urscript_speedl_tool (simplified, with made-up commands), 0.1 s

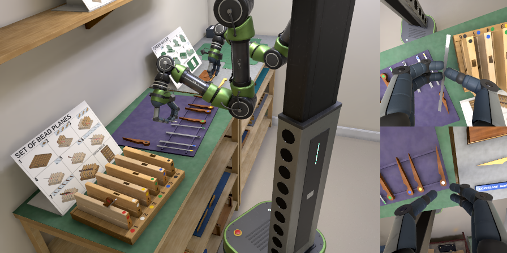R 66 799 1707, -11 99 6, 49 0 87, 24, tips 0 -21 145, 12 20 146, -12 20 146. L -143 752 1165, 22 96 -19, -73 3 -68, 0, tips 0 10 127, 12 -7 130, -12 -7 130. Base. Camera 972, -4 55 83, 100 8 0

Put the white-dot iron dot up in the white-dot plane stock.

right: speedl(in_tool([0.000, 0.000, 0.000, 0.00, 0.00, 0.00]), a=5)
right: rq_move(206)
right: set_thumb([0.000, 0.000, 0.000])
right: set_index([0.000, 0.000, 0.000])
right: set_middle([0.000, 0.000, 0.000])
left: speedl(in_tool([0.130, 0.203, -0.004, 0.07, 0.42, -0.17]), a=5)
left: rq_move(255)
left: set_thumb([0.000, 0.000, 0.000])
left: set_index([0.000, 0.000, 0.000])
left: set_middle([0.000, 0.000, 0.000])
set_base([0.000, 0.000, 0.00])
